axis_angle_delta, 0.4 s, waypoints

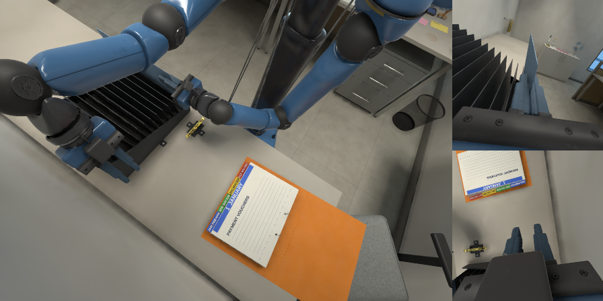R 709 53 311, -11 49 -86, 98 19 -1, 22. L 445 -167 220, 17 -98 -6, -97 -17 17, 4. Base. Camera 681 260 760, -34 -19 -92, -69 71 11

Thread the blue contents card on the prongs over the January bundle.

right position: 0.0 0.0 0.0
left position: 0.0 0.0 0.5; rotation: -0.91 -0.41 0.02 0.2; gripper: 0.0
base: 0.0 0.0 0.0
